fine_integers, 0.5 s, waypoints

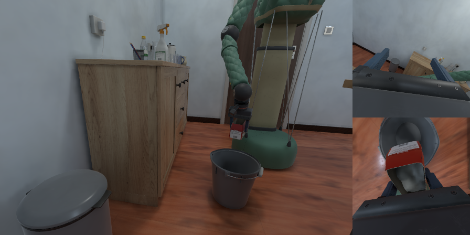R 622 -379 462, -20 8 -98, -37 -93 0, 65. L 778 95 1355, 23 -97 -7, -95 -24 18, 110. Camera 1500 -586 767, -94 -15 -29, -17 99 3
62242,-37864,46207,-30298,5776,3220,6517,77823,9502,135504,15029,-9802,12161,11000

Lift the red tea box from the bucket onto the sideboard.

62171,-40265,57787,-31139,4125,-1215,6299,77646,9340,135653,15036,-9816,12175,11000
